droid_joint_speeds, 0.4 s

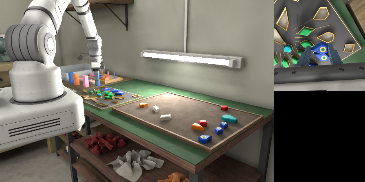R joints -49 49 92 0 39 76, 446 446 62, 0 0 -100, 46 89 0, 41. Torso joints 508. Base. Camera -53 -733 355, 53 81 -27, 83 -55 -3

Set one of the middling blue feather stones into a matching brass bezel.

[-0.06, 0.11, -0.12, -0.01, 0.02, 0.19, 0.71, 0.000, 0.000, 0.000, 0.000]
